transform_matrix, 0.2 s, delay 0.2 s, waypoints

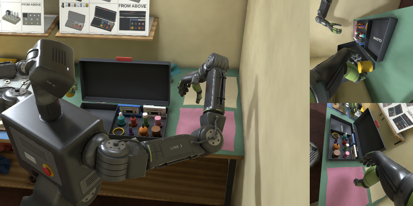R 557 -143 1018, 1 0 -100, 9 100 0, 59, tips 15 10 124, 21 84 125, 4 84 125, -12 85 122, -28 87 109. L 363 374 959, 65 13 -75, -20 98 0, 35, tips 14 -23 124, 21 -73 125, 4 -73 125, -13 -68 122, -28 -70 109. Base. Camera -446 -770 1953, 60 49 -63, 60 -80 -4
right matrix: -0.996 0.091 0.006 0.557 0.091 0.996 0.001 -0.143 -0.006 0.001 -1.000 1.018; gripper: 0.059; thumb: 0.015 0.010 0.124; index: 0.021 0.084 0.125; middle: 0.004 0.084 0.125; ring: -0.012 0.085 0.122; little: -0.028 0.087 0.109
left matrix: -0.732 -0.199 0.651 0.363 -0.147 0.980 0.134 0.374 -0.665 0.003 -0.747 0.959; gripper: 0.035; thumb: 0.014 -0.023 0.124; index: 0.021 -0.073 0.125; middle: 0.004 -0.073 0.125; ring: -0.013 -0.068 0.122; little: -0.028 -0.070 0.109
base: 0.000 0.000 0.000

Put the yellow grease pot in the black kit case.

right matrix: -0.994 0.107 0.006 0.558 0.107 0.994 0.000 -0.143 -0.006 0.001 -1.000 1.018; ring: -0.012 0.084 0.122
left matrix: -0.728 -0.217 0.650 0.390 -0.163 0.976 0.144 0.303 -0.666 -0.001 -0.746 0.960; gripper: 0.020; thumb: 0.017 -0.039 0.121; index: 0.020 -0.061 0.123; middle: 0.004 -0.068 0.123; little: -0.027 -0.070 0.109
